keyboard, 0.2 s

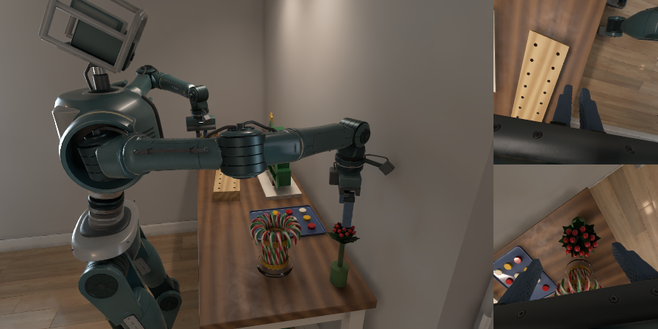R 241 443 706, 1 100 1, -20 1 -98, 102. L -188 443 1201, -1 100 -1, -98 -1 -19, 12. Base. Camera 679, -1 40 92, 100 3 0

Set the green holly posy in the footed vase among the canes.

L> a1 r1 w3
